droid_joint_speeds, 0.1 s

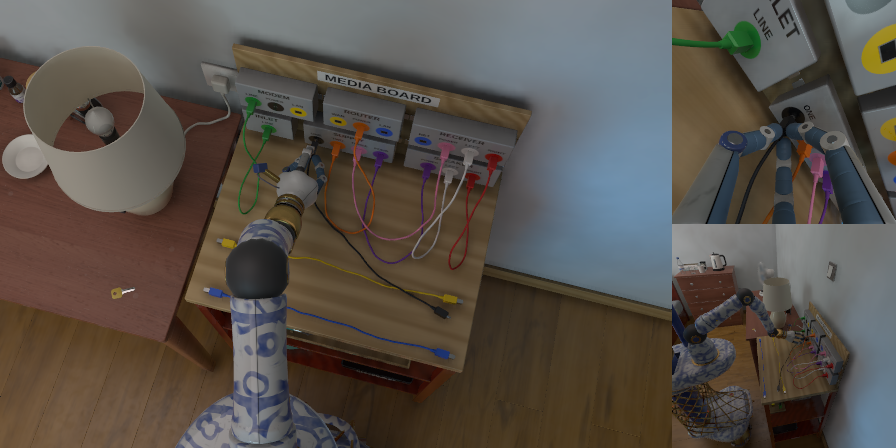R joints -9 57 -1 103 20 -47 53, 730 32 840, 91 -12 -41, 9 -88 46, 7, tips 0 -11 147, 10 6 146, -11 6 147. Torso joints 523. Base. Camera 92 -105 2248, 33 4 -94, 12 -99 0

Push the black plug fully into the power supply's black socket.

[0.02, 0.02, -0.01, -0.10, -0.01, 0.09, -0.02, 1.00, 0.000, 0.030, -0.010, -0.035, -0.020, -0.016, 0.033, -0.021, -0.014, 0.000, 0.000, 0.000, 0.00]
